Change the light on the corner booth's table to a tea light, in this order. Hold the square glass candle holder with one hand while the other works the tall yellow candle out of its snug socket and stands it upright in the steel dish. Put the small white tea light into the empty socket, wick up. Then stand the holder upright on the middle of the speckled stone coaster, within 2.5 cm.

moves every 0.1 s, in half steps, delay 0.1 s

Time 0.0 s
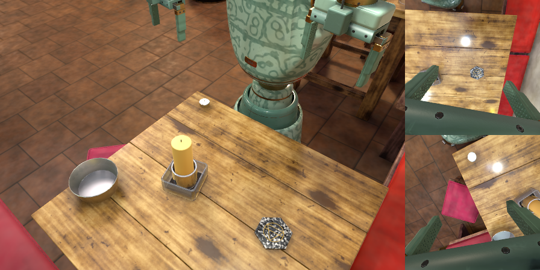C546 R475603443500600500563500423110e451553511 L558587370499600499563500423110e625539398

hold
R500504500 L500504500e498496505
R500516500e498510499 L500516500e493496512
R498532499e495520498 L498530499e493518506
R498544499501500498500e489532495 L498544499e499550488
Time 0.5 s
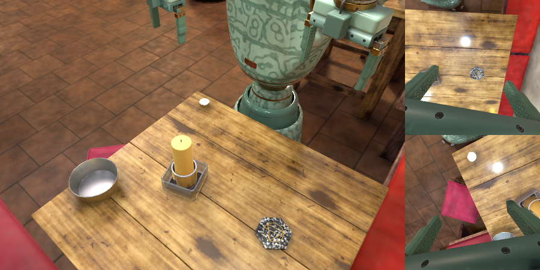C546 R475605443500600500563500423110e451554511 L558589370500600499563500423110e624538399

R498554499e485540494 L497556497501500498500e501564478
R500548500e486538496 L493554495502500496500e491554481
R500542500e487538494 L490554493503500497500e483546484
R501538503e487538494 L488554493503500497500e480542485
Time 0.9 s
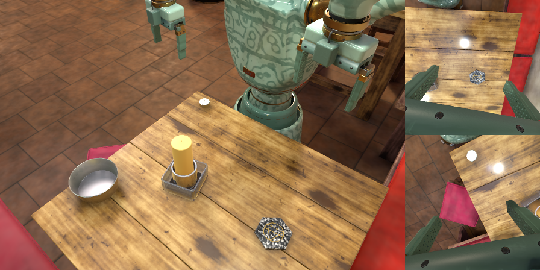C546 R474616443501600501563500423110e448562510 L556601369501600500563499423110e624550396

R502538501e485538494 L489554491504500495500e479542484
R502538501e487538494 L489556491504500495500e477542483
R501538503e485538494 L489556491504500495500e477544483
R501538503e485540494 L487558490502500495500e478546481
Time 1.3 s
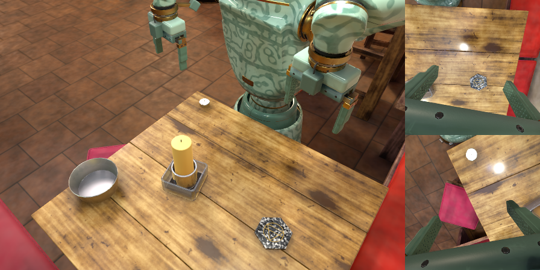C546 R474627443501600501563500423110e444573509 L553616366505600504563500423110e618562391

R502536501e485538494 L487556490502500495500e478544481
R504528502e489532495 L491546492503500497500e481540488
R503514503499500502500e493520497 L495524496503500499500e489530495
R503502503e498506499 L500508500
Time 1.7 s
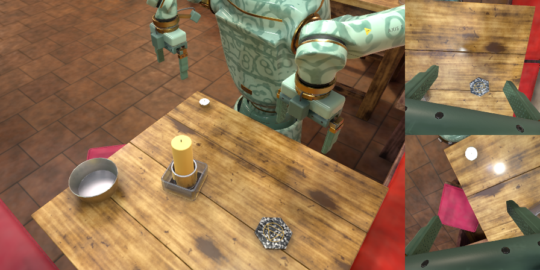C546 R474633443500600500563500423110e442580507 L551625364508599506563500423110e614570389

hold
hold
hold
hold
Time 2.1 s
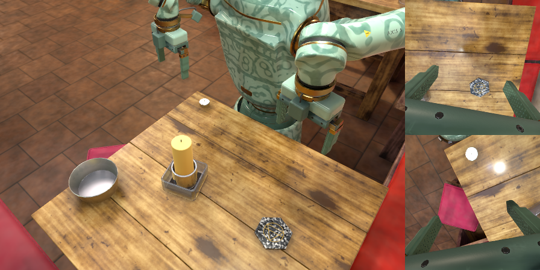C546 R475632443500600500563500423110e442579508 L551625364508600506563500423110e614570389

R500502491495496502497 L486512503498502505500
R500502480491492505490 L469524506493504510494
R497504466486488507500 L448542508490506518500
R494506454481484509493 L432556510487508525491
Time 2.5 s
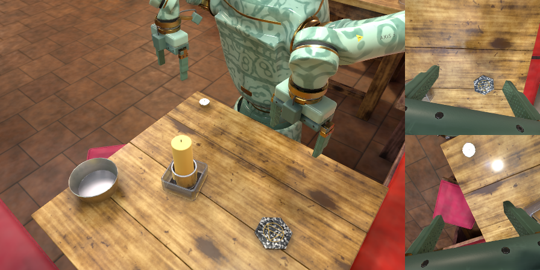C546 R474633439497600494567498426100e442580506 L545631365501600502561501421104e613574386

R495506446477480512500 L421562511485508529500
R496506444475480513493 L418562512484510532496
R499504443473480512500 L418560512483510534500
R501504444475480513495 L423554512483510534497
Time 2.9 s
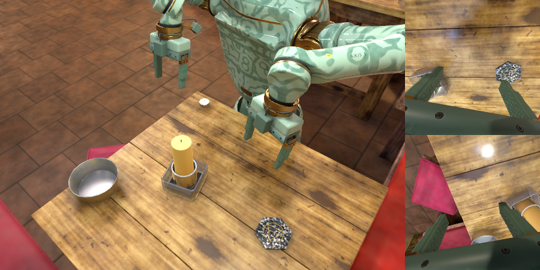C546 R473634428491597478577492436086e443581504 L529643367482598492556504417095e611580381

R502504442475478513500 L425550511484510532500
R502502440475478513495 L427546512485510535497e482536477
R504500441475480513500 L433540512485510535500
R509500440475480513497 L439534510483510534500
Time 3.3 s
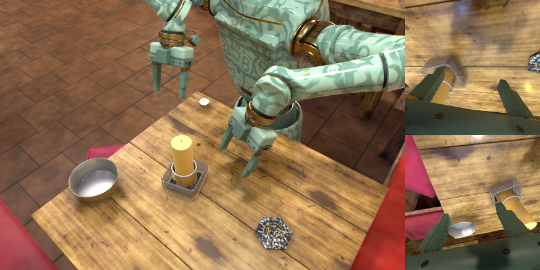C546 R474635415487590459587490451076e443584500 L513654369459589483548506413089e607585376

R511500439473478512500 L443526510483512534500
R511498439473478512500 L449518511483512534497
R517496437475480513500 L458508510483510534500
R519492436475480513500 L466500509486510533500
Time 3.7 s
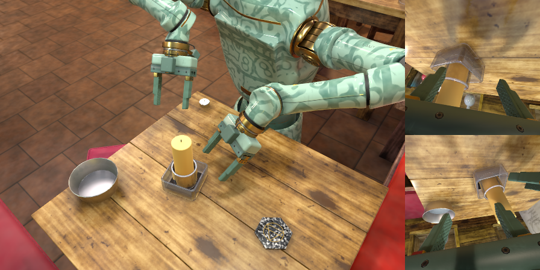C546 R476635401487579440594491468073e444588496 L501659371437575477540505408086e603592372

R523492438473478512500 L473492508486510533500
R523492438473480512500 L478488506484510532500
R526492441475480511500 L482486507484510532500
R523490447477482512500 L483486508485508529500
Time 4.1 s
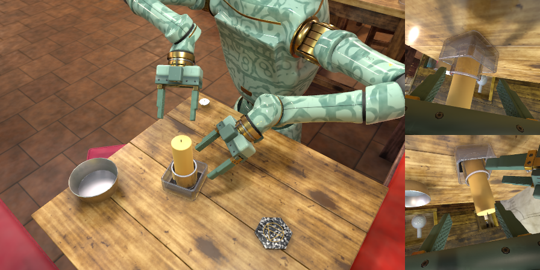C546 R481633387491566425599495484073e446593490 L495658373420555475532502405086e605602370

R517494462483488508500 L487488505489506521500
R511496474489492506500 L491492505494506515500
R505496489 L497496503497504507500
R501498498497498501500
